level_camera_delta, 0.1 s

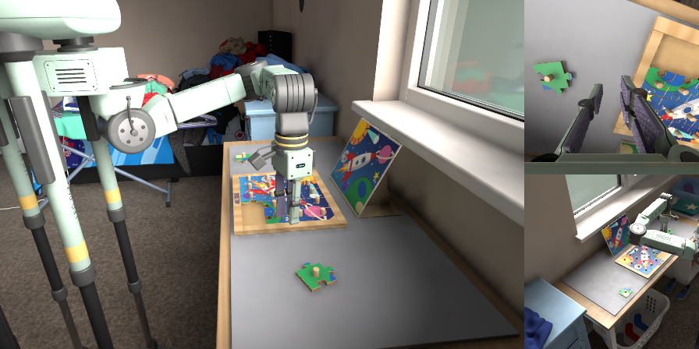R 49 363 623, -1 100 1, -35 -1 94, 26. Base. Camera 452, -1 41 91, 100 3 0

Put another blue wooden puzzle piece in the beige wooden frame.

R526507443500497499500 B500500500
